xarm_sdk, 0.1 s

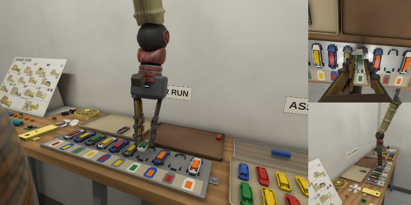R 503 -58 55, -9 0 -100, 12 -99 -1, 22. Base. Camera 85 -257 267, 90 38 -22, 40 -92 4
arm.set_servo_cartesian([503.5, -57.8, 55.1, -179.3, 5.0, 6.9])
arm.set_gripper_position(144)
base.move(0.0, 0.0, 0.0)

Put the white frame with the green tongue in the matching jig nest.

arm.set_servo_cartesian([498.4, -66.5, 51.7, -179.9, 5.3, 0.6])
arm.set_gripper_position(84)
